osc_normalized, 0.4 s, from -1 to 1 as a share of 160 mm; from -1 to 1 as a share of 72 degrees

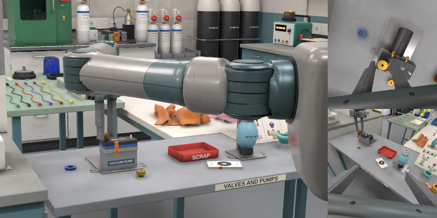R 535 -60 275, 44 74 -51, 85 -53 -3, 128. L 642 589 117, 0 0 -100, 81 -58 0, 38. Base. Camera -1016 413 568, 98 0 -22, 0 -100 2

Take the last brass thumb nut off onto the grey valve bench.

[0.000, 0.000, 0.000, 0.000, 0.000, 0.000, -1.00, 0.001, 0.000, -0.010, -0.001, 0.001, -0.664, 0.40, 0.000, 0.000, 0.000]
